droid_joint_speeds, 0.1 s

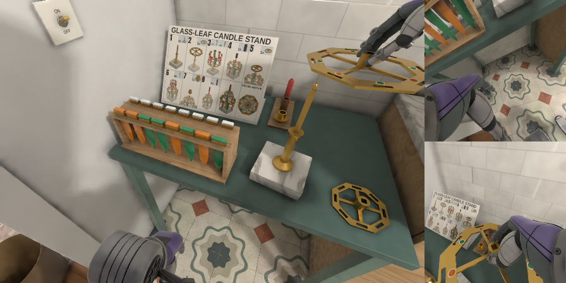R joints 98 38 -19 88 58 -97 37, 628 -247 1062, 5 42 -91, 99 -11 1, 19, tips 17 30 124, 25 64 125, 5 65 125, -10 43 56. L joints 9 -1 -16 144 -11 -104 9, 271 115 705, -34 0 -94, -94 0 34, 96, tips 15 12 123, 21 -106 124, 4 -106 125, -13 -107 122. Torso joints 334. Base. Camera 193 11 1216, 70 10 -71, 14 -99 0

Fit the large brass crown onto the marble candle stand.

[0.02, -0.17, 0.01, 0.34, 0.33, -0.23, -0.04, 0.95, 0.000, 0.000, 0.000, 0.000, 0.000, 0.000, 0.000, 0.000, 0.000, 0.000, 0.000, 0.000, -0.01, 0.00, 0.00, 0.01, 0.00, 0.00, 0.00, 0.00, 0.000, 0.000, 0.000, 0.000, 0.000, 0.000, 0.000, 0.000, 0.000, 0.000, 0.000, 0.000, 0.000, 0.000, 0.000, 0.00]
